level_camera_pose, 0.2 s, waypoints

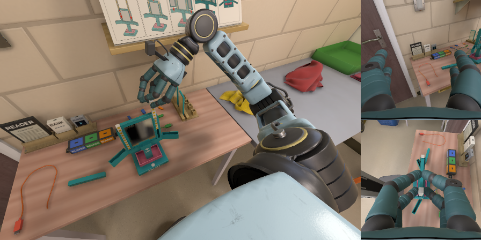R -90 276 309, -62 68 -39, -53 -1 85, 0, tips 19 -5 130, 19 8 130, -19 12 132, -19 -11 132. L -509 299 -124, -11 7 99, 98 16 10, 112, tips 19 66 131, 19 -66 131, -19 -66 131, -19 66 131. Base. Head -39 50. Camera 593, 0 76 65, 100 0 0
R478569327438568461447499585000t500500500i500500500m500500500r500500500 L373575219489507599598516510112t500500500i500500500m500500500r500500500 B500500500 E500500

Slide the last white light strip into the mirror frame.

R478578327438568462447499585000t500502499i500496499m500493497r500507498
